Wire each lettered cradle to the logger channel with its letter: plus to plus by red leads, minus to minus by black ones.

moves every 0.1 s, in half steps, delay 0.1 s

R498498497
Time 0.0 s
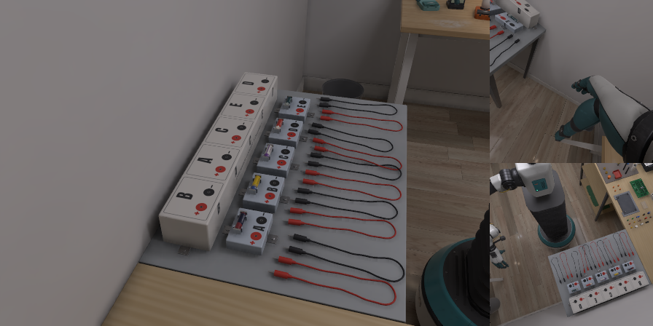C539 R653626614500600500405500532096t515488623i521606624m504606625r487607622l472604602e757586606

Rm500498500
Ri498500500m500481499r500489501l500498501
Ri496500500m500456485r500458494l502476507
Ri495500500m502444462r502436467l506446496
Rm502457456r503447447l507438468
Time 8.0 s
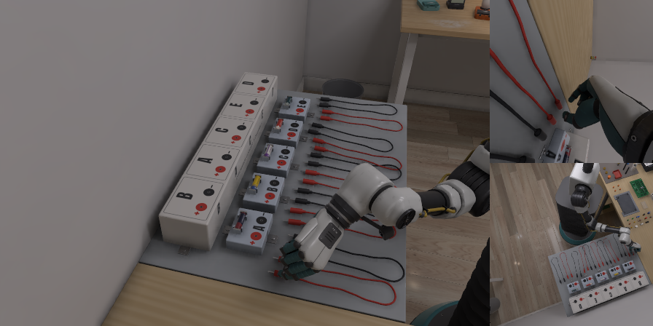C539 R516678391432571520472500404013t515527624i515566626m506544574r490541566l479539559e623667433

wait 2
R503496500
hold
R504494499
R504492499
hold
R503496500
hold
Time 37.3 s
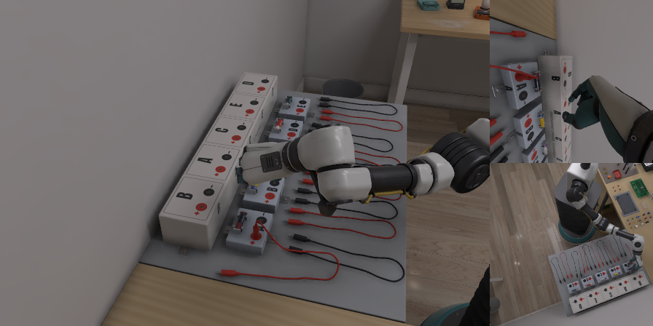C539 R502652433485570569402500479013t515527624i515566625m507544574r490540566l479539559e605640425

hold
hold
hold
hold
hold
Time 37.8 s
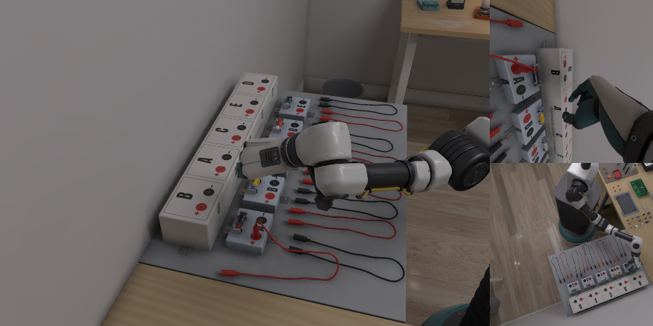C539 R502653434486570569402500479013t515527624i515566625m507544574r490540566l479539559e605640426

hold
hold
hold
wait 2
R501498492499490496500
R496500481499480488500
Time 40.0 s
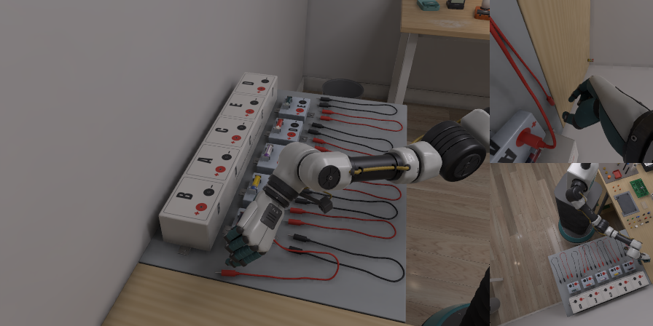C539 R490675393430571506492501400013t515527624i515566625m507544574r490540566l479539559e601637429

R503516498498498501500
hold
hold
hold
R500508500500504500500
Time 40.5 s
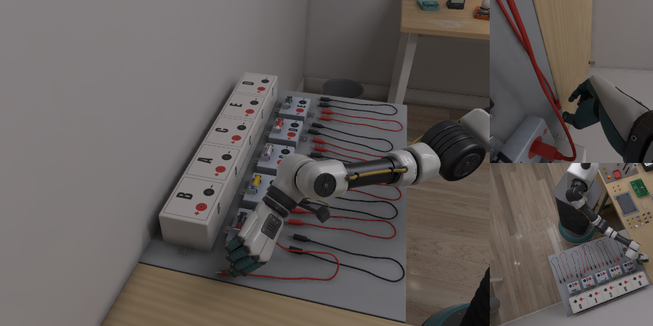C539 R490678393430571505493500400013t515527624i515566625m507544574r490540566l479539559e601637429

R497520500501506502500
R499524498
R500520497500504500500
R502518499500502500500
R504514499
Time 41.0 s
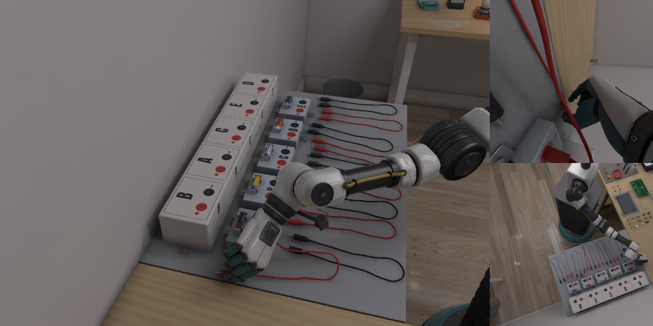C539 R489683393430571508489500401013t515527624i515566625m507544574r490540566l479539559e600635428

R504506499
hold
hold
R504502499t500505500i500495500
hold
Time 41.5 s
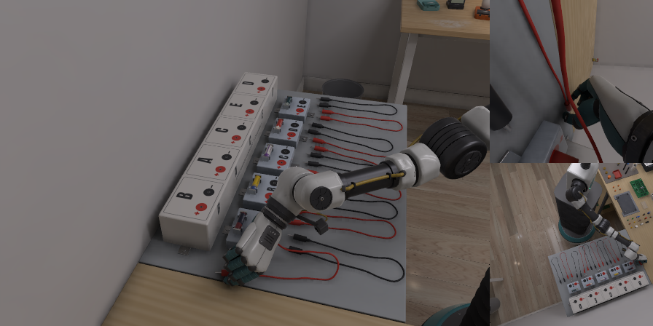C539 R488684393429570508489500401013t514527624i515566625m507544574r490540566l479539559e600634427

hold
Rt501504500i501494500
R504504502t501504500i501493500
Rt500504500i501493499
Rt500504500i501491499
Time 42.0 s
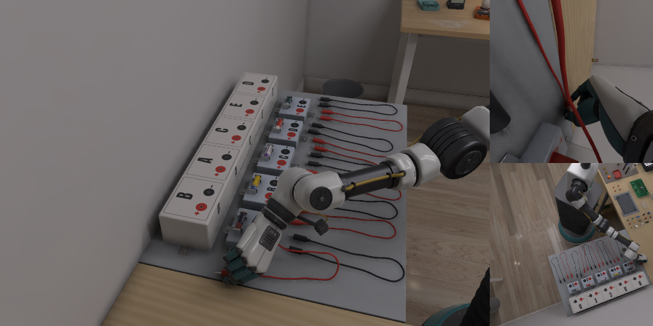C539 R488684392429570507489499401004t515534624i515562627m507544574r490540566l479539559e600634427

Rt500504500i501491499
R505504504t501500500i501494499
Rt501506498i502490497m500500499r500500499
Rt502513495i503484493m500500497r500500497l500500497
Rt502518493i503481492l501500497
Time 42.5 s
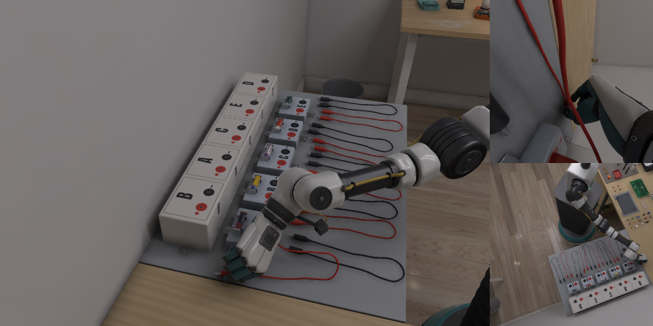C539 R488685392429570507489500401001t514535624i516559627m507544574r490540566l479539559e600634427

Rt503516494m500500497r500500497
Rm500500497r500500497l501501498
Rm500500497l500500498
Rm500500497r500500497l500500498
Rm500500497r500500497l500500498
hold
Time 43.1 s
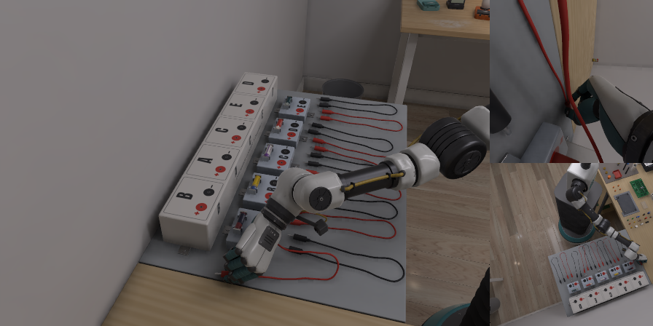C539 R488685392429570507489500401000t514537623i515559626m507544568r491540560l479539554e600634427

Rm500500497r500501497l500501498
hold
Rm500500497l500501498
Rr499501499
hold
Rt504514495m500501499r499501499l500501499
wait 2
R507492503
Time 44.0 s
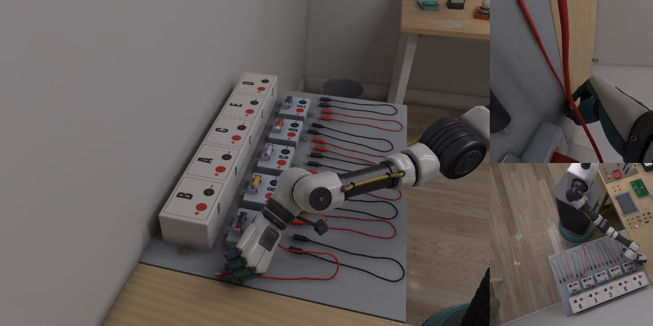C539 R488685392429570507489500401000t514537624i515559626m507545563r490542556l478542551e600634427

R505480504
R507458510495500496500
R509434516487500489500t501512496i503484494r500501500
R517418530475502479500t500507498i502489496
R518404542463504472500t499506498i501490497
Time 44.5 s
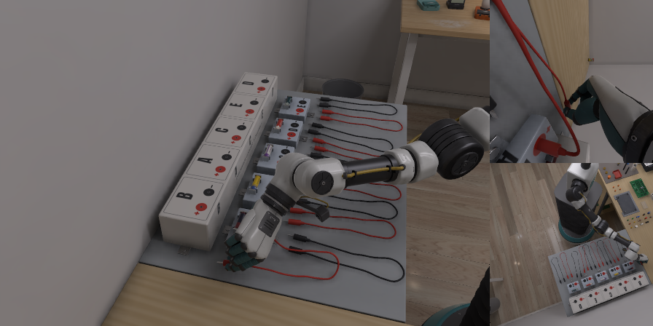C539 R491671397437578499488489401001t517536624i516558626m507545563r490543556l478542551e600637433

R519406553455506468500t500509497i502489496
R518410559452508463500t500512496i502487496
R516424563449512460500t500514495i502486495
R510440562449516460500t501516494i503484494
R507460564451520459500t501517494i503483493
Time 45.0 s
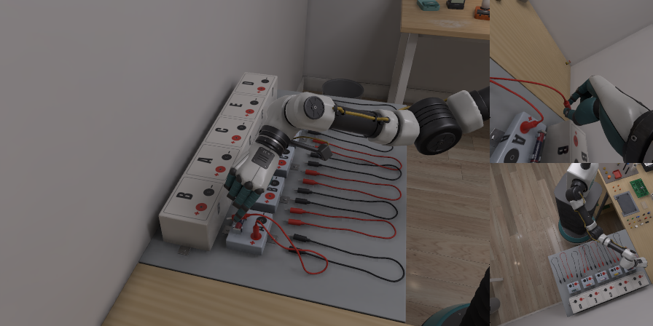C539 R494654409460587471471458414001t516536624i516558626m507545563r490543556l478542551e597634452

R504472564454524459500t500514495i502485494
R502482565458528462500t499509498i501490497
R501488566459530460500t499507498i501492497
R500494564460532462500l500500501
R500496564462536461500
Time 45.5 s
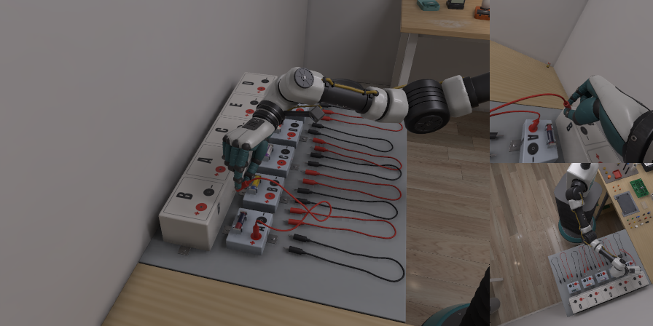C539 R495650427480580443432447449002t515535624i516558625m507545563r490543556l478542551e598633467

R498500563466538460500t501508498i501492498
R497500564471540459500
R492502565474542460500
R492502565476544460500
R488504565480546458500
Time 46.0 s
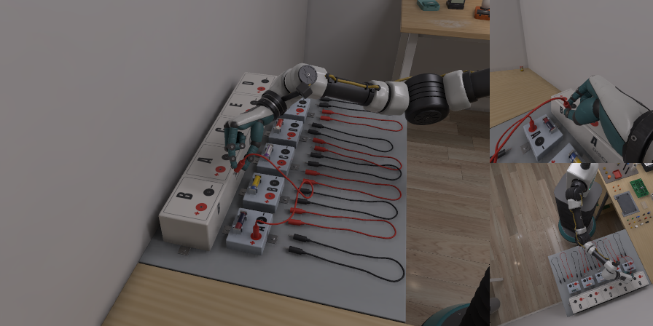C539 R493651442484571431407466487002t515535624i516558626m507545563r490543556l478542551e603635477

R482506564484546460500
R476508559486544461500t501509497i501491497
R475510550490542463500t502511496i502489496
R473508524496530474500t502513496i502488496l501500500
R476508498498518484500t502514495i502486495
